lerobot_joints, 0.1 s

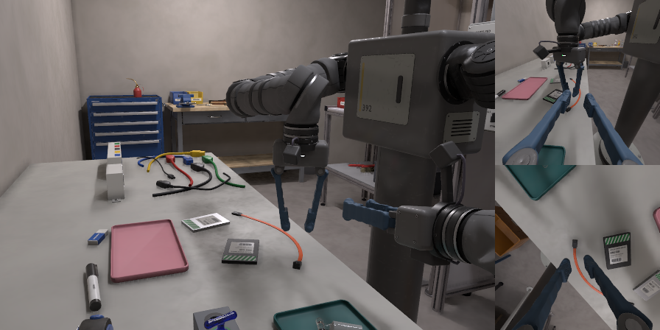R joints 79 -4 -84 88 -142 120 -10, 423 145 930, -1 -1 -100, 86 -51 0, 28. L joints 48 84 -71 101 -37 84 -143, 397 296 1004, -1 -98 -18, -99 4 -16, 28. Camera 789 741 1215, -39 -89 -24, -92 40 1
{"right_j1.pos": 78.7, "right_j2.pos": -4.1, "right_j3.pos": -83.7, "right_j4.pos": 87.7, "right_j5.pos": -142.0, "right_j6.pos": 119.8, "right_j7.pos": -9.8, "right_grip.pos": 22, "left_j1.pos": 47.6, "left_j2.pos": 84.1, "left_j3.pos": -71.0, "left_j4.pos": 100.5, "left_j5.pos": -36.5, "left_j6.pos": 83.6, "left_j7.pos": -143.3, "left_grip.pos": 23}

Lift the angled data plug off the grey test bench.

{"right_j1.pos": 76.5, "right_j2.pos": -5.8, "right_j3.pos": -85.4, "right_j4.pos": 85.1, "right_j5.pos": -143.0, "right_j6.pos": 116.4, "right_j7.pos": 2.8, "right_grip.pos": 22, "left_j1.pos": 43.9, "left_j2.pos": 78.9, "left_j3.pos": -73.4, "left_j4.pos": 93.6, "left_j5.pos": -31.0, "left_j6.pos": 89.8, "left_j7.pos": -146.5, "left_grip.pos": 23}
